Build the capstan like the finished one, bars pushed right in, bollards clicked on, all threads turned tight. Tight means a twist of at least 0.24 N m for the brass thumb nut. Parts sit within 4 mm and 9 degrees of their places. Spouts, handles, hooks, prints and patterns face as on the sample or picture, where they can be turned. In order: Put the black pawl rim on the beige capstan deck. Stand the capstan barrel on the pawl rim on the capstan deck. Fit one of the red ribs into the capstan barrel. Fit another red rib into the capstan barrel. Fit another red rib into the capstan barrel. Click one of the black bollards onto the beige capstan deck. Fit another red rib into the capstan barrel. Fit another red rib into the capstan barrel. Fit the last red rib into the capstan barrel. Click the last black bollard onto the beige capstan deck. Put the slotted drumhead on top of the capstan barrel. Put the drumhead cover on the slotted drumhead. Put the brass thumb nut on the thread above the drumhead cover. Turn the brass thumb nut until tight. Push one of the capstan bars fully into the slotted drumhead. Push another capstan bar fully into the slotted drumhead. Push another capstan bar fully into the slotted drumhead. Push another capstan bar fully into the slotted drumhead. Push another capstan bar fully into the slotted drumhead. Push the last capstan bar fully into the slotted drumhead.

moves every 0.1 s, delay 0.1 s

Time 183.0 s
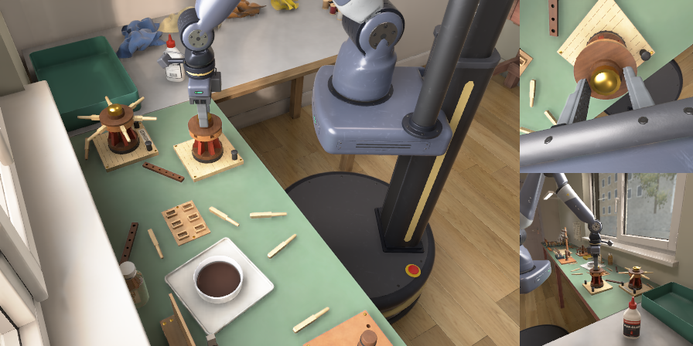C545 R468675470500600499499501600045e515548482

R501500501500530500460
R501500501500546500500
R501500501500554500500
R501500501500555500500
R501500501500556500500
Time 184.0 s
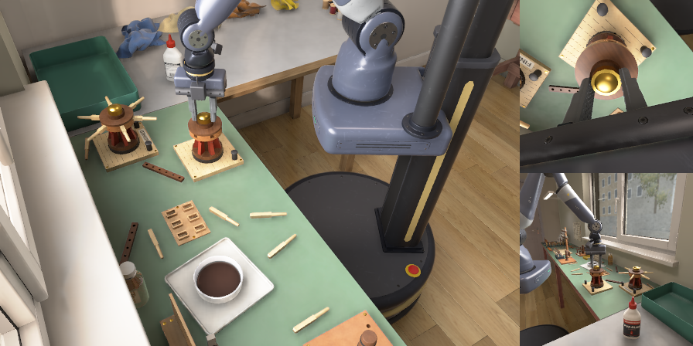C545 R468675469500600500596500473035e515548482

R502499501500556500500
R502499501500554500500
R502499501499554500500
R502499501499555500500
R502499501499555500500
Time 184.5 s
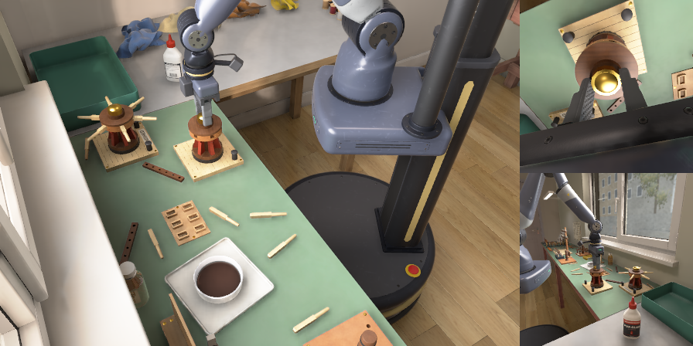C545 R467675469500600500536500407035e515548482

R502499501499555500500
R502499501499555500500
R502499501499555500500
R502499501499554500500
R502499501499554500500
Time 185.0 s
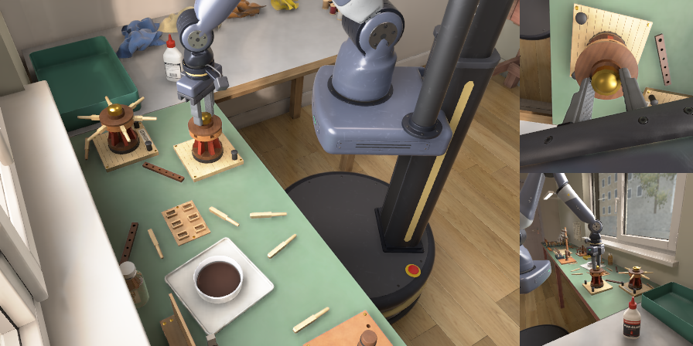C545 R467675469500600500431500428035e515548482

R502499501499555500500
R502499501499555501500
R502499501500556501500
R502499501500555501500
R501499501500555501500
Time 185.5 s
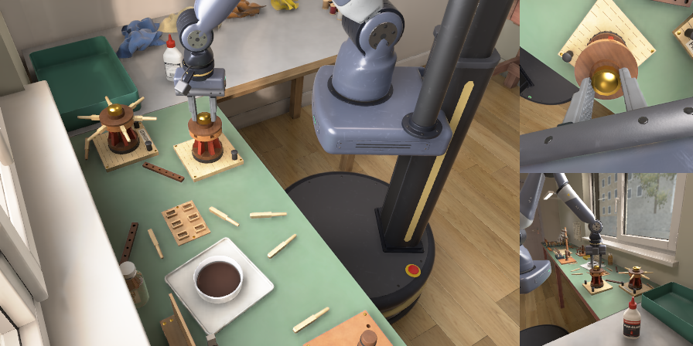C545 R468675470500600500401500512035e515548482

R501499501500555501500
R501499501500555501500
R501499501500551501500
R501499501500532501500
R501499501500512500500
